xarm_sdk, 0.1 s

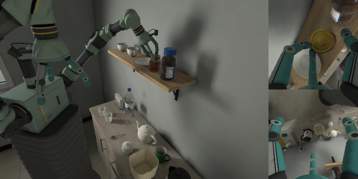R 407 -216 775, 0 0 -100, 0 100 0, 142, tips 0 -82 147, 71 41 147, -71 41 147. L 631 325 728, 54 17 -83, 19 -98 -8, 55, tips 0 78 146, 12 -10 147, -10 -9 146. Camera 737 -566 1008, -22 84 -51, 97 25 0
right.set_servo_cartesian([406.5, -215.5, 774.5, 180.0, -0.1, 179.8])
right.set_gripper_position(850)
right.move_thumb(0.0, -81.8, 146.7)
right.move_index(70.7, 40.8, 146.7)
right.move_middle(-70.7, 40.8, 146.7)
left.set_servo_cartesian([630.8, 325.2, 728.4, -174.3, -34.0, 7.8])
left.set_gripper_position(331)
left.move_thumb(0.0, 77.9, 145.9)
left.move_index(11.8, -10.4, 147.2)
left.move_middle(-10.5, -8.6, 146.4)

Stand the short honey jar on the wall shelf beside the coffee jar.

right.set_servo_cartesian([406.1, -216.2, 774.6, 179.9, 0.0, 179.8])
left.set_servo_cartesian([630.5, 324.3, 728.8, -174.3, -34.0, 7.8])
left.set_gripper_position(389)
left.move_thumb(0.0, 80.8, 145.9)
left.move_index(17.8, -12.4, 146.2)
left.move_middle(-16.5, -10.6, 145.4)
